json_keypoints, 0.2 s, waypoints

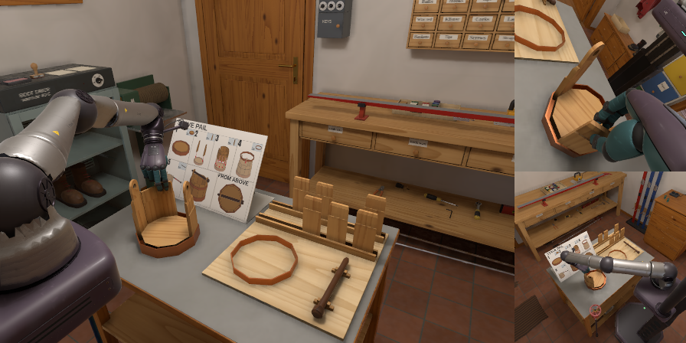R 545 272 144, -3 -3 -100, -73 -68 4, 4, tips 15 38 124, 23 57 125, 5 57 124, -10 43 56, -22 41 51. Base. Camera -75 -509 669, 74 49 -46, 54 -84 -3
{"arm": {"points": [548.5, 274.9, 264.2, 553.9, 279.8, 143.9, 536.6, 263.4, 144.8], "thumb": [14.9, 38.1, 123.7], "index": [23.5, 56.7, 125.1], "middle": [5.3, 57.1, 124.4], "ring": [-10.2, 42.5, 56.1], "little": [-21.9, 41.5, 50.9]}, "base": [0.0, 0.0, 0.000]}

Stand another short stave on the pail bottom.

{"arm": {"points": [548.0, 273.9, 257.3, 551.9, 277.4, 137.0, 537.4, 263.8, 137.8], "thumb": [17.1, 55.9, 116.7], "index": [22.0, 47.7, 121.1], "middle": [5.1, 49.2, 120.4], "ring": [-10.6, 42.0, 55.9], "little": [-21.4, 41.5, 50.7]}, "base": [0.2, 0.1, 0.000]}
